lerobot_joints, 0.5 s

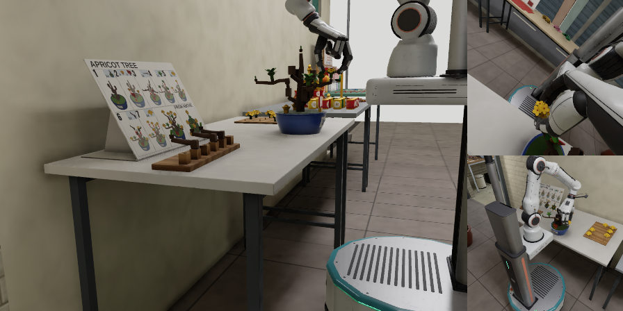R joints 15 7 122 -44 103 134, 344 -146 971, 2 -2 -100, -100 -7 -2, 44, tips 22 33 176, 33 98 178, 8 97 178, -14 61 79, -31 59 72. Torso joints 526. Base. Camera 70 1471 945, 39 -90 -19, -92 -39 -2
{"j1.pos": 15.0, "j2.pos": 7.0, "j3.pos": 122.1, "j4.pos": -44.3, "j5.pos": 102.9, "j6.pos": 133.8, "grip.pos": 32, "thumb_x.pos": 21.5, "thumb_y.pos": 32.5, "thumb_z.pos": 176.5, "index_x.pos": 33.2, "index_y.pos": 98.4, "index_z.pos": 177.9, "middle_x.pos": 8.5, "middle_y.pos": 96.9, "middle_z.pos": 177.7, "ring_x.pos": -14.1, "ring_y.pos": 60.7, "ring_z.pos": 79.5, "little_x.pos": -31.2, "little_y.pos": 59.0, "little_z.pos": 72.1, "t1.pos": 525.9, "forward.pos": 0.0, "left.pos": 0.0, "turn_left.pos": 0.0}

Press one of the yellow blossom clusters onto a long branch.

{"j1.pos": 14.9, "j2.pos": 8.9, "j3.pos": 122.9, "j4.pos": -42.7, "j5.pos": 99.4, "j6.pos": 136.0, "grip.pos": 21, "thumb_x.pos": 23.4, "thumb_y.pos": 60.6, "thumb_z.pos": 169.4, "index_x.pos": 32.0, "index_y.pos": 83.6, "index_z.pos": 174.2, "middle_x.pos": 8.4, "middle_y.pos": 84.3, "middle_z.pos": 173.7, "ring_x.pos": -14.3, "ring_y.pos": 61.0, "ring_z.pos": 78.9, "little_x.pos": -30.5, "little_y.pos": 59.3, "little_z.pos": 71.9, "t1.pos": 525.6, "forward.pos": 0.0, "left.pos": 0.0, "turn_left.pos": 0.0}
